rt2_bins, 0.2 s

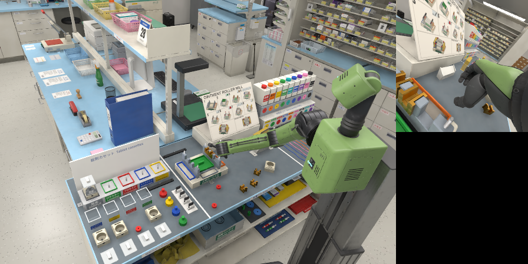R 246 -571 111, -13 -29 -95, -72 -63 29, 41, tips 15 19 124, 24 75 126, 6 75 125, -10 40 66. Base. Camera 722 679 1209, -18 -79 -58, -98 18 5

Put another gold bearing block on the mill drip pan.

0 123 161 118 143 126 152 146 128 128 128 128 128 128 128 128 128 128 128 128 128 128 128
